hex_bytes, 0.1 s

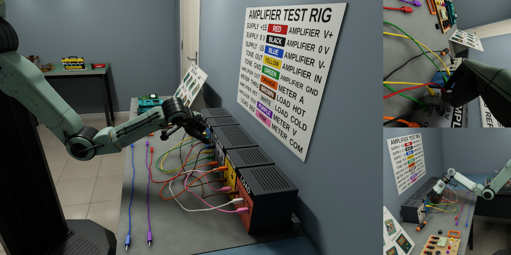R 62 472 853, 64 76 9, -13 0 99, 0, tips 17 43 148, 22 68 150, 8 54 76, -14 52 67. Base. Camera 576, 0 44 90, 100 -1 0

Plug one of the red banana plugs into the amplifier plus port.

8098008067FE81E803FF97FC7B88227F384B826800800800800800800800800800
